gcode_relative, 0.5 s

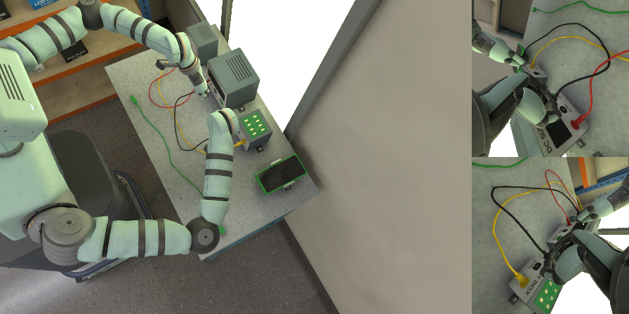R 590 -98 907, 37 -25 -90, 4 97 -25, 1, tips 14 29 90, 15 47 92, 6 38 53. L 587 67 908, 36 25 -90, -5 97 25, 1, tips 16 -29 90, 15 -47 92, 6 -38 53. Base. Camera 311 -462 1971, 23 24 -94, 87 -48 9

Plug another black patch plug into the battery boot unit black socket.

T1 G91 G1 X2.5 Y0.4 Z-0.1 A0.0 B0.3 C0.9 S0.0
T1 M100 (thumb) -1.1 -6.6 3.9
T1 M100 (index) -1.6 6.1 4.3
T1 M100 (middle) 0.0 0.0 -0.9
T2 G91 G1 X2.4 Y-0.2 Z-0.1 A0.1 B0.1 C-1.0 S0.0
T2 M100 (thumb) -0.7 7.8 4.1
T2 M100 (index) -1.9 -6.3 4.2
